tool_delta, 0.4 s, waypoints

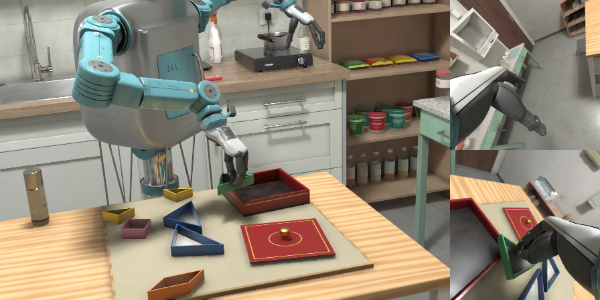R -6 535 1390, 0 100 -1, 56 0 -83, 0, tips 15 39 124, 23 51 125, 6 52 125. L 251 318 2080, 0 100 0, -88 0 48, 96, tips 15 12 123, 21 -106 124, 4 -106 125. Base. Camera 641, -2 31 95, 100 6 0

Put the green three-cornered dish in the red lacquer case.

R583410514500500452500t503516494i498493497m500494497 L500500500 B500500500
